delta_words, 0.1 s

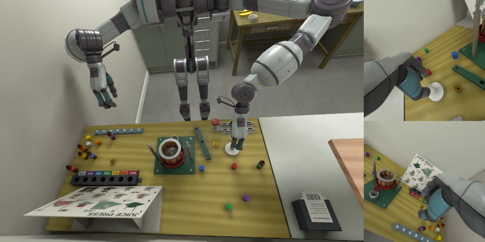R -395 539 514, 0 100 -3, -2 -3 -100, 41, tips 21 27 153, 34 89 154, 9 88 155. L 170 779 384, -1 100 -1, 2 1 100, 34, tips 21 -31 153, 34 -85 155, 9 -85 154. Base. Camera 899, -10 82 56, 99 13 0

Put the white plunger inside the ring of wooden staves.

R right 0 close 1t500500500i500500500m500500500 L right 1 down 3 tipaway 0 open 1t500500500i500500500m500500500 B500500500
